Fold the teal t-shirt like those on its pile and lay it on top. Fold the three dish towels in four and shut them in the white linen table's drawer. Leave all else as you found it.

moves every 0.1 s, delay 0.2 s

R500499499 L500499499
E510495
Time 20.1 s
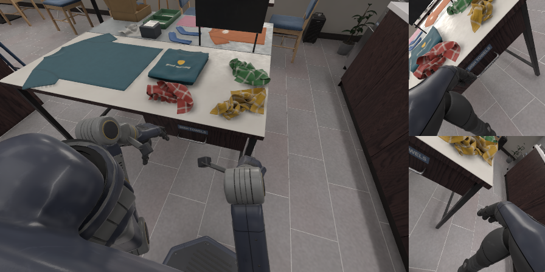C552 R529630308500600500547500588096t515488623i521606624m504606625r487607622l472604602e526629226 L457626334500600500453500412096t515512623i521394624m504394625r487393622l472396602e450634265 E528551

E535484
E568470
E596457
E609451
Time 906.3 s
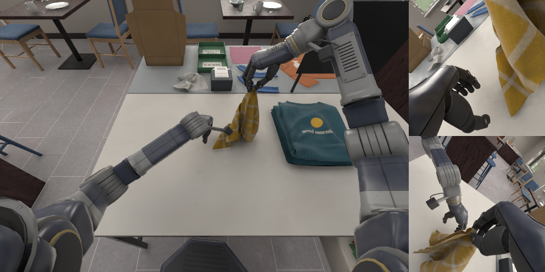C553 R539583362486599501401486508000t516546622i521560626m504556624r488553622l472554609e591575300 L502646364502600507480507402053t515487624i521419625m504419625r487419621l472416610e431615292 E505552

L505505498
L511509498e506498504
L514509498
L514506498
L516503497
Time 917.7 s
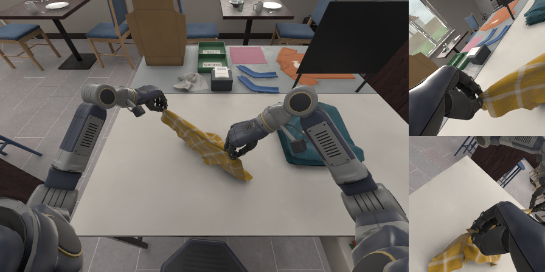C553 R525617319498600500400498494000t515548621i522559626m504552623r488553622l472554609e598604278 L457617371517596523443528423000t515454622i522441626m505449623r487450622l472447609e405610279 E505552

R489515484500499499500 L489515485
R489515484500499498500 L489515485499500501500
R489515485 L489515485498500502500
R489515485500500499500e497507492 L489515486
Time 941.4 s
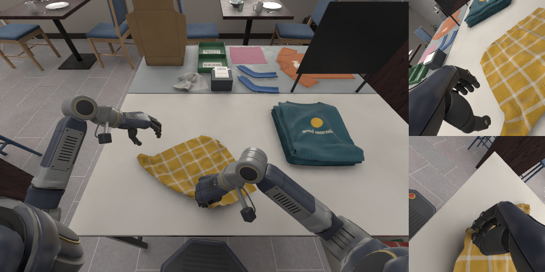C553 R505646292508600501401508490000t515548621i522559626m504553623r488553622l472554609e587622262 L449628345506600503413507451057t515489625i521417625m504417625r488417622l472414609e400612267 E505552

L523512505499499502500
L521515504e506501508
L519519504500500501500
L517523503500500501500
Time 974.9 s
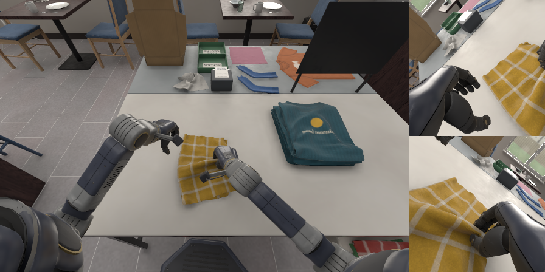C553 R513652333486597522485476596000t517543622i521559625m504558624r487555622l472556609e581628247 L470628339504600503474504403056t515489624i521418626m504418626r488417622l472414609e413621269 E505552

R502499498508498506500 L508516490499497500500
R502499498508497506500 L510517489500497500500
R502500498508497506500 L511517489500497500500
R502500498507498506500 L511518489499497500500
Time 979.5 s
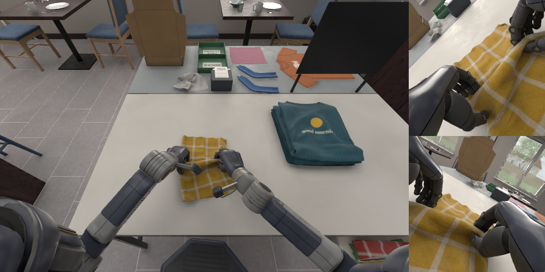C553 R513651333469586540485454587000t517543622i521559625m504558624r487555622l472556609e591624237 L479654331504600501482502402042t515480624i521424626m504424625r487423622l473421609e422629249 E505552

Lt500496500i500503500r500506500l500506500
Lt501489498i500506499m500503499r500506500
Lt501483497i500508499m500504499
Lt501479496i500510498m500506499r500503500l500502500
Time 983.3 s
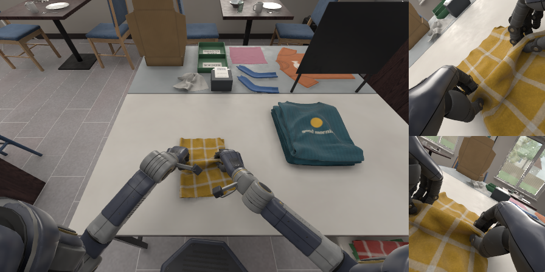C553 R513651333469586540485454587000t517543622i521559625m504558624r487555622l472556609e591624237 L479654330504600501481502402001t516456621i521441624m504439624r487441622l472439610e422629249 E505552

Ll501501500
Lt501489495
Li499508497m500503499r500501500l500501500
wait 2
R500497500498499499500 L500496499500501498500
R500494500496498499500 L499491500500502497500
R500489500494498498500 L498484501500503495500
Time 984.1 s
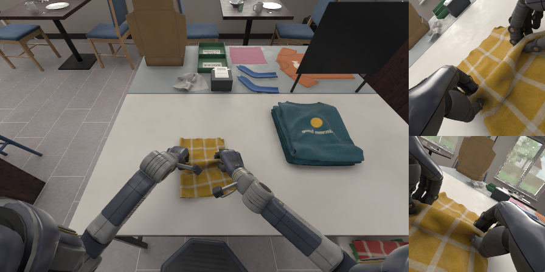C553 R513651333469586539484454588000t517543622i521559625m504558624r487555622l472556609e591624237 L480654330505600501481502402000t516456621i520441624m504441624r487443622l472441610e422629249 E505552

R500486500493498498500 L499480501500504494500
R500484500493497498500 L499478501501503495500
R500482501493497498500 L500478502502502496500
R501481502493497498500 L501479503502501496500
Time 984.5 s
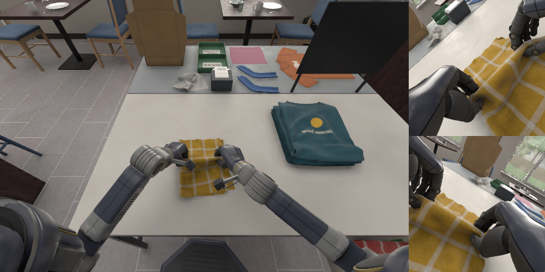C553 R513646333470591530480463591000t517543622i521559625m504558624r487555622l472556609e595621244 L479647331512599501477503403000t516456621i520441624m504440624r487443622l472441610e421628250 E505552

R502481503494497497500 L502479503503501497500
R503480504494498497500 L503479504503501497500
R503479504493498498500 L503479504502501497500
R504479505493497498500 L503480504502501496500
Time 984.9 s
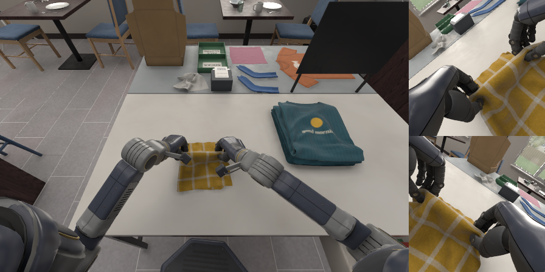C553 R514638334473594519475474593000t517543622i521559625m504558624r487555622l472556609e599616256 L480638333518598504475508403000t516456621i520441624m504440624r487443622l472441610e420628253 E505552

R504480505494497498500 L503480505502501496500
R504480504495499499500 L503480505502501498500
R504480503496500499500 L504480505501502499500
R504480503498501499500 L505480505500502499500
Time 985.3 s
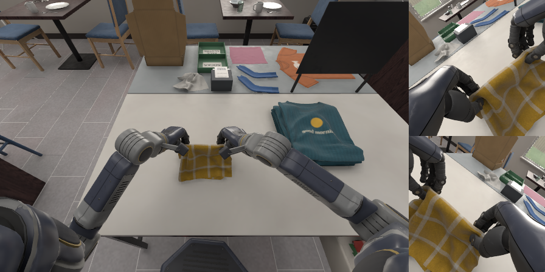C553 R516630336475596510471483594000t517543622i521559625m504558624r487555622l472556609e601608268 L482630335522597506474512404000t516456621i520441624m504440624r487443622l472441610e418626259 E505552

R505480503499502500500e503486512 L505480506500502500500
R505481503499502500500 L505480506500503500500
R506481503499502500500 L506481506499503500500
R507481503499503500500 L507481506499503500500
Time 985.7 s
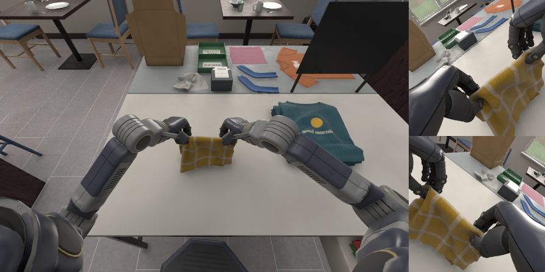C553 R518620338476597506473488595000t517543622i521559625m504558624r487555622l472556609e603603274 L484620338523597506471513405000t516456621i520441624m504440624r487443622l472441610e415622270 E505552

R507480503 L507480506499503500500
R507480503500502499500 L508481506499502500500
R508481503499503499500 L508482507500502500500
R506485503 L506485505500502500500
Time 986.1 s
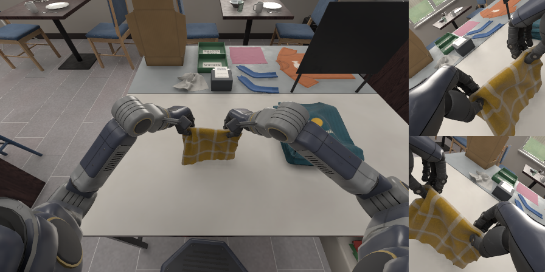C553 R520613339476597505475489596000t517543622i521559625m504558624r487555622l472556609e604598278 L486613341523597503467511406000t516456621i520441624m504440624r487443622l472441610e413615282 E505552

R504489502500501500500 L504489503500502500500
R502494500 L503494501500501500500
R501498499 Le498496504
Re501496501
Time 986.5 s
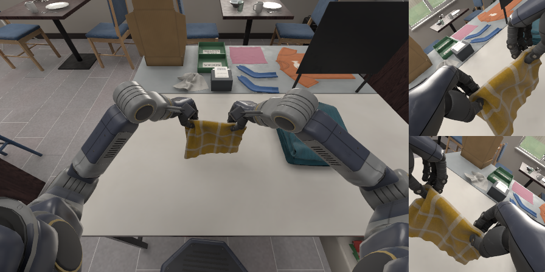C553 R523606341477597505478490597000t517543622i521559625m504558624r487555622l472556609e604594281 L489606343523597502464510407000t516456621i520441624m504440624r487443622l472441610e414609289 E505552

hold
hold
hold
hold
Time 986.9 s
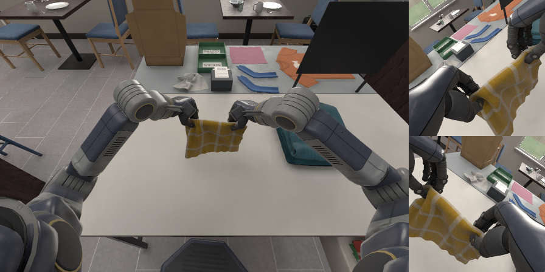C553 R523606341478597505478490597000t517543622i521559625m504558624r487555622l472556609e605593281 L490606344523597502464510407000t516456621i520441624m504440624r487443622l472441610e413608290 E505552

hold
hold
hold
hold
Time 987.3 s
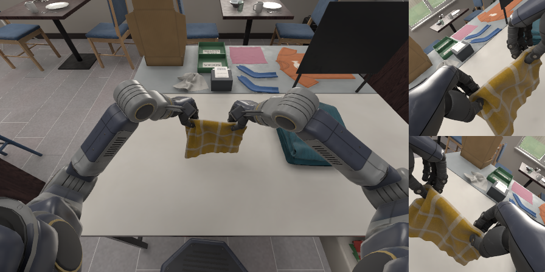C553 R523606341478597505478490597000t517543622i521559625m504558624r487555622l472556609e605593281 L490606344523597502464510407000t516456621i520441624m504440624r487443622l472441610e413608290 E505552

hold
B498499500
B493495500
B484489500
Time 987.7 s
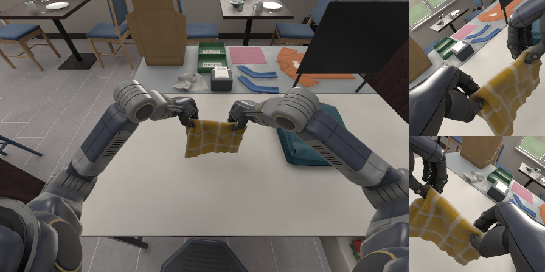C553 R523606341478597505478490597000t517543622i521559625m504558624r487555622l472556609e605593281 L490606344523597502464510407000t516456621i520441624m504440624r487443622l472441610e413608290 E505552

B475484501
B467478501
B460474501
B454470501
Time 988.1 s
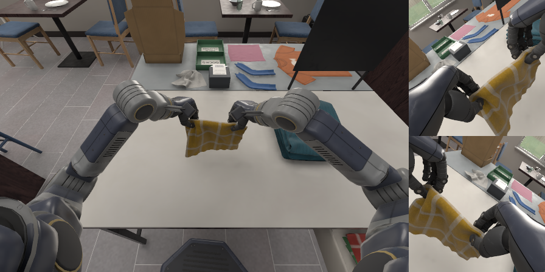C553 R524606340478597505478490597000t517543622i521559625m504558624r487555622l472556609e606593279 L490606343523597502464510407000t516456621i520441624m504440624r487443622l472441610e414608289 E505552

B450467501
B447465501
B446464501
B446464501
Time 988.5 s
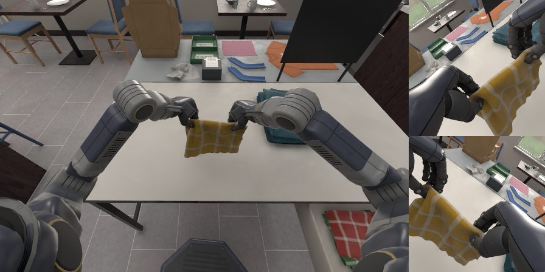C553 R523606341478597505478490597000t517543622i521559625m504558624r487555622l472556609e604593284 L490606343523597502464510407000t516456621i520441624m504440624r487443622l472441610e412608293 E505552

B447465502
B449467502
B453469501
B459473500
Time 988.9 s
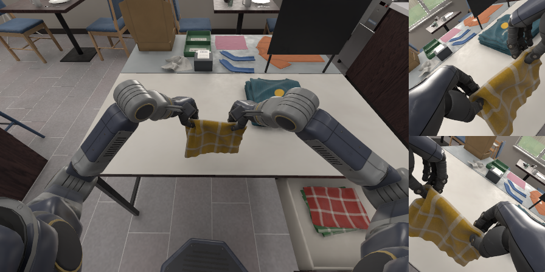C553 R523606341477597505478490597000t517543622i521559625m504558624r487555622l472556609e603593284 L490606344523597502464510407000t516456621i520441624m504440624r487443622l472441610e412608294 E505552

B466478501
B474483501
B482488500
B490493500
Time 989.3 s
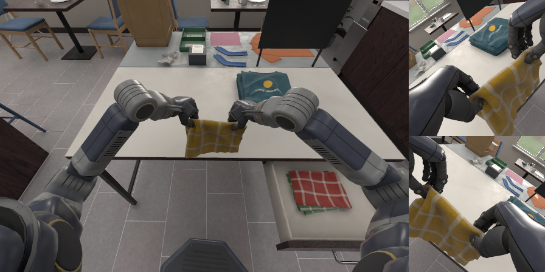C553 R523606342477597506478489597000t517543622i521559625m504558624r487555622l472556609e603593283 L489606344523597502464510407000t516456621i520441624m504440624r487443622l472441610e412608293 E505552

B497496500
B500493501
B499485502
B498476502
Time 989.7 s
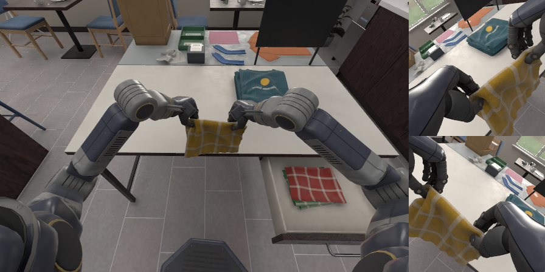C553 R523606342477597505478490597000t517543622i521559625m504558624r487555622l472556609e605593281 L490606344523597502464510407000t516456621i520441624m504440624r487443622l472441610e413608291 E505552

B497467502
B496460503
B496454504
B496449504
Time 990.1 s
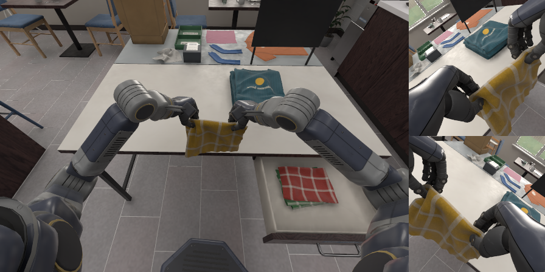C553 R524606341478597505479490597000t517543622i521559625m504558624r487555622l472556609e604593281 L490606343523597502464511407000t516456621i520441624m504440624r487443622l472441610e412608291 E505552

B495444505
B495439505
B495436505
B495434505
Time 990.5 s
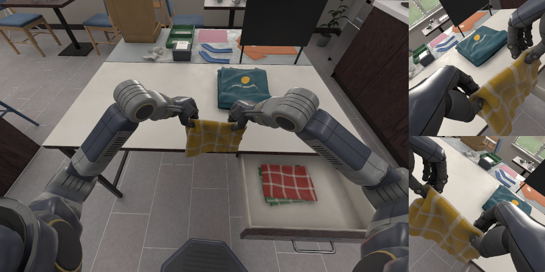C553 R524606341478597505478490597000t517543622i521559625m504558624r487555622l472556609e602593281 L490606344523597502464510407000t516456621i520441624m504440624r487443622l472441610e411608291 E505552

B494432506
B494432506
B495433505
B495435505
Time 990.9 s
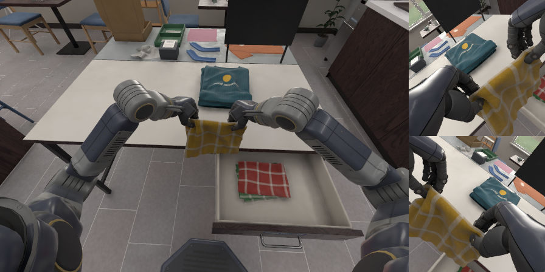C553 R523606341478597505478490597000t517543622i521559625m504558624r487555622l472556609e601593281 L490606344523597502464510407000t516456621i520441624m504440624r487443622l472441610e410608291 E505552

B495438505
B495441505
L498499499 B495446504
B496451504
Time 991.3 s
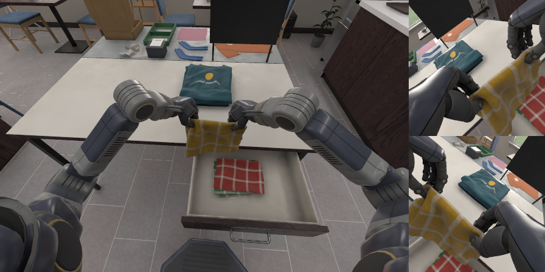C553 R523606341477597505478490597000t517543622i521559625m504558624r487555622l472556609e601593281 L489606344523597502464510407000t516456621i520441624m504440624r487443622l472441610e410608291 E505552

B497458503
B497464503
B497472503
B498480502
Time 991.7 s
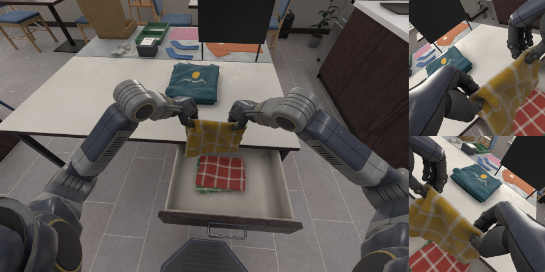C553 R523606341477597505478490597000t517543622i521559625m504558624r487555622l472556609e602593281 L489606344523597502464510407000t516456621i520441624m504440624r487443622l472441610e411608291 E505552

B499488501
hold
hold
hold
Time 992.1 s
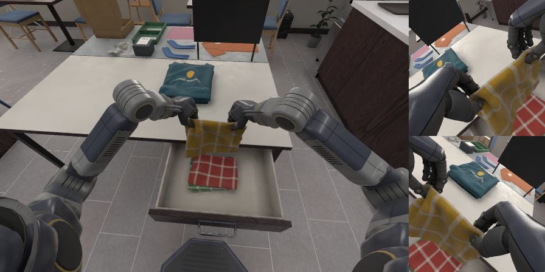C553 R523606341477597505478490597000t517543622i521559625m504558624r487555622l472556609e604593281 L489606344523597502464510407000t516456621i520441624m504440624r487443622l472441610e412608291 E505552

hold
hold
hold
hold
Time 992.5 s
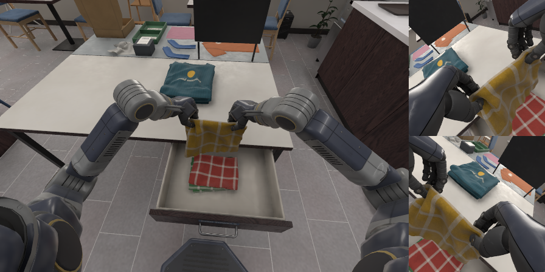C553 R523606341478597505478490597000t517543622i521559625m504558624r487555622l472556609e605593281 L490606344523597502464510407000t516456621i520441624m504440624r487443622l472441610e414608290 E505552

hold
hold
hold
hold
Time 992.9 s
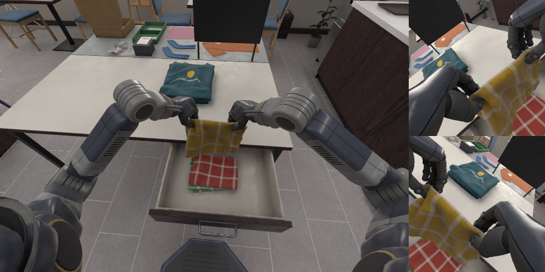C553 R523606341477597505478490597000t517543622i521559625m504558624r487555622l472556609e605593281 L490606344523597502464510407000t516456621i520441624m504440624r487443622l472441610e413608290 E505552

hold
R501503500 L501504500502499500500
R502508502 L502508501503499499500
R504513503 L503513502505498499500
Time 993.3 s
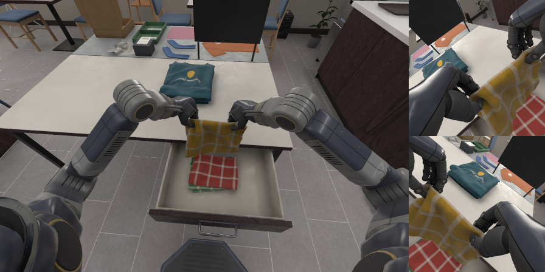C553 R523606341477597505478490597000t517543622i521559625m504558624r487555622l472556609e605593281 L490606344523597502464510407000t516456621i520441624m504440624r487443622l472441610e413608290 E505552

R505516504 L503517503507498499500
R505518504500500499500 L504519503507498498500
R504518504 L504518503507497498500
R503518505 L503518503507497499500
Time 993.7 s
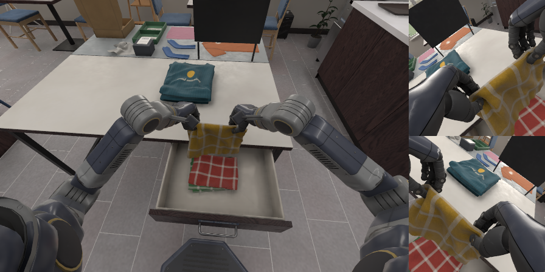C553 R525612343477597505478490597000t517543622i521559625m504558624r487555622l472556609e605596278 L491612345524597510467518407000t516456621i520441624m504440624r487443622l472441610e415614284 E505552

R502519505e499506495 L502519504507498499500
R501519504501501499500 L501519504507498498500
R501518504 L500519503507498498500e507513472
R500518504 L499519503507499499500e508511473
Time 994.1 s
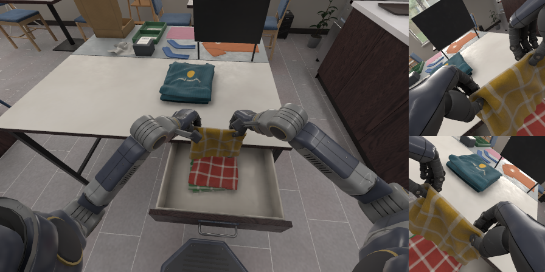C553 R526621346479598505478490597000t517543622i521559625m504558624r487555622l472556609e605600275 L492621348526594522471529409000t516456621i520441624m504440624r487443622l472441610e418622274 E505552

R500518505500500499500 L499519503506499499500t501489496
R500519504 L500519503506499499500
R500518504 L500519503506499499500
R500515503 L500515502506499499500t501489495i500509497m500504499l500501500
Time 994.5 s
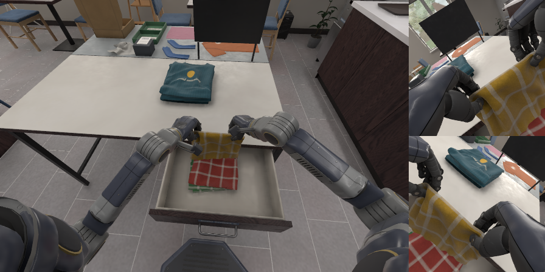C553 R527630348480598506479490597000t517543622i521559625m504558624r487555622l472556609e603603273 L492630350527591531474538412000t516456621i520441624m504440624r487443622l472441610e422628261 E505552

R500510502501500499500 L500510501504499500500r500501500
R500505500 L500505500
hold
Lt501488495
